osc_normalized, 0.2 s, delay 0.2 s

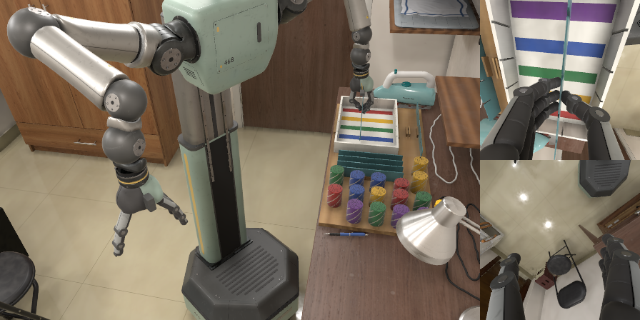R 419 -523 1188, 0 0 -100, 0 100 0, 126, tips 0 -75 145, 23 74 147, 0 74 147, -23 74 147. L 154 595 888, 10 8 -99, -81 -58 -13, 0, tips 0 9 144, 23 -6 146, 0 -6 146, -23 -6 146. Base. Camera 1081 -757 1880, -63 47 -61, 64 76 -7

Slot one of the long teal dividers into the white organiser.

[0.002, 0.002, 0.000, 0.000, 0.000, 0.000, -1.00, 0.000, 0.000, 0.000, 0.000, 0.000, 0.000, 0.000, 0.000, 0.000, 0.000, 0.000, 0.000, -0.002, 0.000, 0.002, 0.000, 0.000, 0.000, 1.00, 0.000, 0.000, 0.000, 0.000, 0.000, 0.000, 0.000, 0.000, 0.000, 0.000, 0.000, 0.000, 0.000, 0.000, 0.000]
